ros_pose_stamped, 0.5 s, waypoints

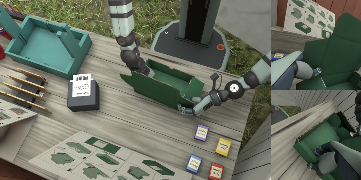R 494 -97 29, -3 -34 -94, 6 94 -34, 16, tips 13 24 103, 19 52 104, 5 53 104, -8 35 48. L 580 94 95, -2 -91 -41, -100 4 -4, 0, tips 13 -39 102, 20 -50 104, 5 -49 104, -8 -37 47. Base. Camera 920 149 1111, -30 -22 -93, -36 93 -10
right_pose: {position: {x: 0.4943, y: -0.0974, z: 0.0292}, orientation: {x: -0.034, y: -0.984, z: 0.173, w: 0.011}}
right_gripper: {position: 0.0163}
right_thumb: {thumb_x: 0.0126, thumb_y: 0.0237, thumb_z: 0.1032}
right_index: {index_x: 0.0192, index_y: 0.0522, index_z: 0.1042}
right_middle: {middle_x: 0.0048, middle_y: 0.0530, middle_z: 0.1037}
right_ring: {ring_x: -0.0081, ring_y: 0.0355, ring_z: 0.0482}
left_pose: {position: {x: 0.5798, y: 0.0938, z: 0.0951}, orientation: {x: 0.572, y: -0.613, z: 0.391, w: 0.380}}
left_gripper: {position: 0.0000}
left_thumb: {thumb_x: 0.0132, thumb_y: -0.0390, thumb_z: 0.1022}
left_index: {index_x: 0.0199, index_y: -0.0496, index_z: 0.1040}
left_middle: {middle_x: 0.0047, middle_y: -0.0489, middle_z: 0.1043}
left_ring: {ring_x: -0.0085, ring_y: -0.0366, ring_z: 0.0470}
base: {forward: 0.0000, left: 0.0000, turn_left: 0.000}

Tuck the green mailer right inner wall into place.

right_pose: {position: {x: 0.4913, y: -0.0983, z: 0.0347}, orientation: {x: -0.039, y: -0.999, z: 0.035, w: 0.005}}
right_gripper: {position: 0.0000}
right_thumb: {thumb_x: 0.0149, thumb_y: 0.0505, thumb_z: 0.0928}
right_index: {index_x: 0.0181, index_y: 0.0411, index_z: 0.1007}
right_middle: {middle_x: 0.0049, middle_y: 0.0415, middle_z: 0.0989}
right_ring: {ring_x: -0.0080, ring_y: 0.0349, ring_z: 0.0484}
left_pose: {position: {x: 0.5784, y: 0.0942, z: 0.0889}, orientation: {x: 0.575, y: -0.612, z: 0.385, w: 0.383}}
left_thumb: {thumb_x: 0.0122, thumb_y: -0.0518, thumb_z: 0.0960}
left_index: {index_x: 0.0183, index_y: -0.0411, index_z: 0.1007}
left_middle: {middle_x: 0.0044, middle_y: -0.0396, middle_z: 0.1002}
left_ring: {ring_x: -0.0085, ring_y: -0.0367, ring_z: 0.0470}
base: {forward: 0.0000, left: 0.0001, turn_left: 0.001}
